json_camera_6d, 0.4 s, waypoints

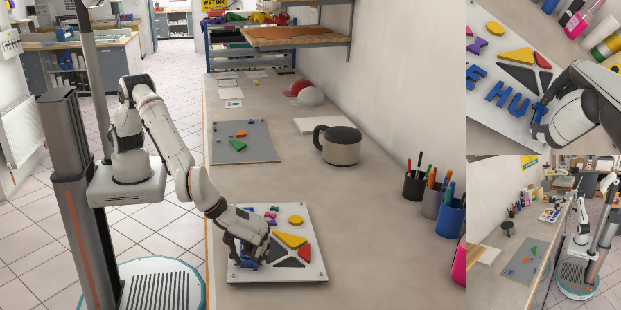R 45 291 1044, 4 90 42, 100 -3 -3, 24, tips 21 35 177, 21 97 178, 9 64 89, -14 61 80, -31 59 72. Base. Camera 764, -4 -90 -43
{"arm": {"position": [0.045, 0.291, 1.044], "rotation": [0.016, -0.426, 0.905, 0.999, -0.031, -0.032], "gripper": 0.024, "thumb": [0.021, 0.035, 0.177], "index": [0.021, 0.097, 0.178], "middle": [0.009, 0.064, 0.089], "ring": [-0.014, 0.061, 0.080], "little": [-0.031, 0.059, 0.072]}, "base": [0.000, 0.000, 0.000]}

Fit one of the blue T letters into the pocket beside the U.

{"arm": {"position": [0.046, 0.295, 1.046], "rotation": [0.015, -0.425, 0.905, 0.999, -0.031, -0.032], "gripper": 0.010, "thumb": [0.021, 0.041, 0.175], "index": [0.022, 0.091, 0.177], "middle": [0.009, 0.063, 0.089], "ring": [-0.015, 0.061, 0.080], "little": [-0.030, 0.059, 0.073]}, "base": [0.000, 0.000, 0.000]}
